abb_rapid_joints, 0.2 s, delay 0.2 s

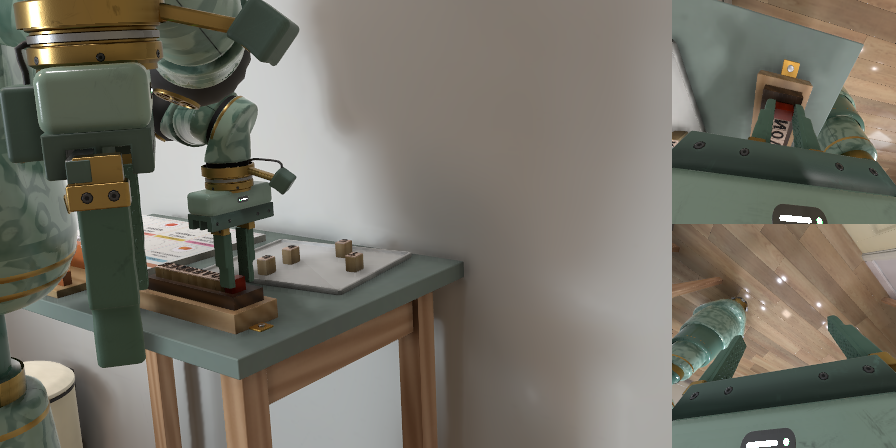R joints 72 21 78 92 56 140 18, 246 -652 245, 0 0 -100, 0 -100 0, 110. L joints 54 13 -81 99 91 -116 67, 349 3 67, 0 -1 -100, -79 -61 1, 24. Torso joints 440. Base. Camera 277 -1081 373, 19 96 -22, 98 -20 -6
T_ROB_R: MoveAbsJ [72.5,21.1,78.3,92.0,55.7,140.0,18.3], vmax, fine, tool0;
T_ROB_R: g_MoveTo 110.0;
T_ROB_L: MoveAbsJ [53.7,13.4,-80.7,99.3,90.8,-115.6,67.2], vmax, fine, tool0;
T_ROB_L: g_MoveTo 23.9;
Set_torso [440.3];
Set_base [0.0,0.0,0.0];

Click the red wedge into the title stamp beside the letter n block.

T_ROB_R: MoveAbsJ [72.3,21.1,78.2,91.6,55.8,140.0,18.7], vmax, fine, tool0;
T_ROB_L: MoveAbsJ [51.9,12.9,-80.8,96.7,87.6,-113.2,64.2], vmax, fine, tool0;
T_ROB_L: g_MoveTo 0.0;
Set_base [-0.1,0.1,0.0];
